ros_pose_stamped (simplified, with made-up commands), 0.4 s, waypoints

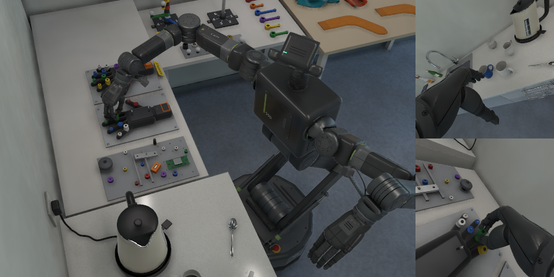R 542 -444 927, 7 2 -100, 96 28 7, 11, tips 15 34 124, 24 59 126, 7 60 125, -10 43 55, -22 42 51. L 351 502 1201, 0 0 -100, -100 0 0, 96, tips 15 12 123, 21 -106 124, 4 -106 125, -13 -107 122, -28 -104 102. Base. Camera 914 705 2250, -37 -50 -78, -83 55 4
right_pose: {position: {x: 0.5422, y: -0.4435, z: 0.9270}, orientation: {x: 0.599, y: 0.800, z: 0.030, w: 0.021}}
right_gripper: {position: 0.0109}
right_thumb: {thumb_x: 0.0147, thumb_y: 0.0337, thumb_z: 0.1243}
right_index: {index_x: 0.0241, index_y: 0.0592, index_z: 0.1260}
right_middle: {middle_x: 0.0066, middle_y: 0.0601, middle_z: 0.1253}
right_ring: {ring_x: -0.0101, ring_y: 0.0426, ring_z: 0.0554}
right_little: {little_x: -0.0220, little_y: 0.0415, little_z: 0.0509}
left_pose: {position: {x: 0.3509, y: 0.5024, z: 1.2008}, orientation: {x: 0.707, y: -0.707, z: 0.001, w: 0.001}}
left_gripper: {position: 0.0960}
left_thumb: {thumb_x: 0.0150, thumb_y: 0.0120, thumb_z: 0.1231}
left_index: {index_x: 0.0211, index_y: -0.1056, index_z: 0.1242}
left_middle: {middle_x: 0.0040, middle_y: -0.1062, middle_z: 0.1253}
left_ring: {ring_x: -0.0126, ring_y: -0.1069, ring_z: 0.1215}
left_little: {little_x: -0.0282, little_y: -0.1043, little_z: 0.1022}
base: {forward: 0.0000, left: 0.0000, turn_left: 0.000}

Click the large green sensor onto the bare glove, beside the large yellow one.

right_pose: {position: {x: 0.5387, y: -0.4529, z: 0.9164}, orientation: {x: 0.599, y: 0.800, z: 0.028, w: 0.021}}
right_gripper: {position: 0.0000}
right_thumb: {thumb_x: 0.0168, thumb_y: 0.0471, thumb_z: 0.1199}
right_index: {index_x: 0.0222, index_y: 0.0503, index_z: 0.1230}
right_middle: {middle_x: 0.0063, middle_y: 0.0545, middle_z: 0.1230}
right_ring: {ring_x: -0.0105, ring_y: 0.0420, ring_z: 0.0558}
right_little: {little_x: -0.0215, little_y: 0.0415, little_z: 0.0508}
left_pose: {position: {x: 0.3511, y: 0.5025, z: 1.2007}, orientation: {x: 0.707, y: -0.707, z: 0.000, w: 0.001}}
